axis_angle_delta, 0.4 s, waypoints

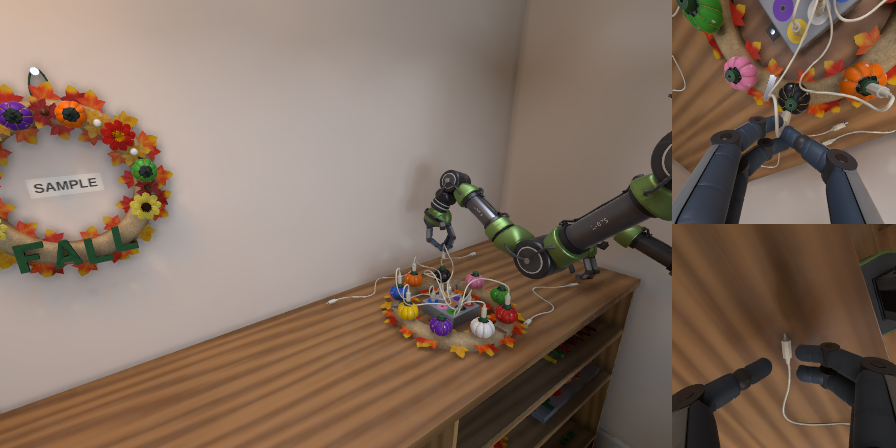R 419 -235 43, 4 -1 -100, -91 40 -4, 22, tips 0 -20 129, 12 19 131, -12 19 130. L 683 165 162, -6 -23 -97, 65 73 -21, 0, tips 0 5 144, 12 -9 147, -12 1 143. Base. Camera -89 1071 630, 81 -50 -31, -53 -85 -3

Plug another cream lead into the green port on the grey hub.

right position: -0.1 -0.1 -0.2; rotation: -0.75 0.62 -0.23 0.3; gripper: 2.1; thumb: 0.0 0.0 -0.1; index: 0.0 0.0 -0.1; middle: 0.0 -0.1 0.0
left position: 0.0 0.0 -0.2; rotation: -0.69 -0.72 -0.03 0.4; thumb: 0.0 -2.2 -1.3; index: 0.0 2.2 -1.1; middle: 0.0 1.2 -0.7
base: 0.0 0.0 0.0
